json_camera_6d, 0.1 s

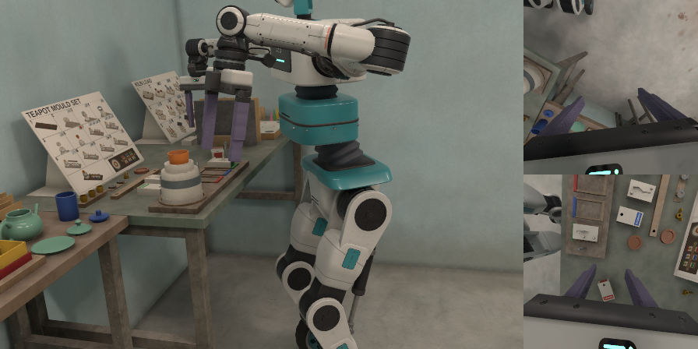R -208 -177 1851, 5 97 22, -96 -2 29, 68. L -87 -53 1111, -13 97 18, 49 22 -85, 128. Base. Camera 496, -6 -96 -29
{"right": {"position": [-0.208, -0.177, 1.851], "rotation": [-0.286, 0.228, -0.931, -0.957, -0.021, 0.288], "gripper": 0.068}, "left": {"position": [-0.087, -0.053, 1.111], "rotation": [0.865, 0.017, 0.501, 0.485, 0.223, -0.846], "gripper": 0.128}, "base": [0.000, 0.000, 0.000]}

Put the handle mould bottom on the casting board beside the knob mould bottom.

{"right": {"position": [-0.232, -0.204, 1.894], "rotation": [-0.294, 0.203, -0.934, -0.955, -0.027, 0.295], "gripper": 0.068}, "left": {"position": [-0.087, -0.053, 1.111], "rotation": [0.865, 0.017, 0.501, 0.485, 0.222, -0.846], "gripper": 0.128}, "base": [0.000, 0.000, 0.000]}
